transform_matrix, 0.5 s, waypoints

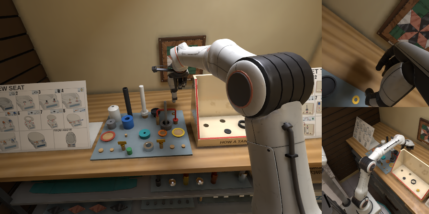R 768 155 92, 0 1 -100, 100 1 0, 36, tips 22 25 171, 23 102 160, 9 62 105, -14 57 94, -30 55 84. Base. Camera -14 215 531, 84 1 -54, -2 -100 -5
matrix: -0.014 1.000 0.004 0.768 1.000 0.014 0.008 0.155 0.008 0.004 -1.000 0.092; gripper: 0.036; thumb: 0.022 0.025 0.171; index: 0.023 0.102 0.160; middle: 0.009 0.062 0.105; ring: -0.014 0.057 0.094; little: -0.030 0.055 0.084
base: 0.000 0.000 0.000

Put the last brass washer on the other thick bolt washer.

matrix: 0.013 1.000 0.003 0.762 1.000 -0.013 0.003 0.155 0.003 0.003 -1.000 0.090; gripper: 0.014; thumb: 0.024 0.041 0.154; index: 0.024 0.089 0.156
